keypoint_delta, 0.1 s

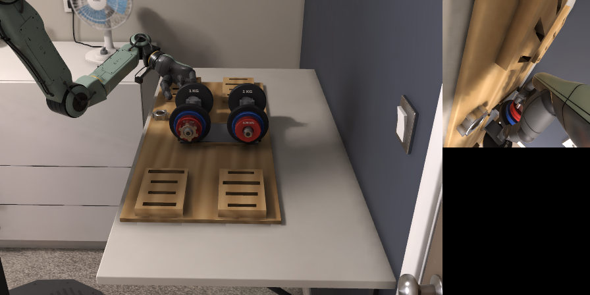R -118 665 1536, 17 23 -96, 94 26 23, 38, tips 19 13 148, 21 89 150, 8 53 89, -14 48 80. Base. Camera 738, 0 48 88, 100 -1 0

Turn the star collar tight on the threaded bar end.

R507496497478497495517503503t501499500i490539494m500500500r500500499 B500500500
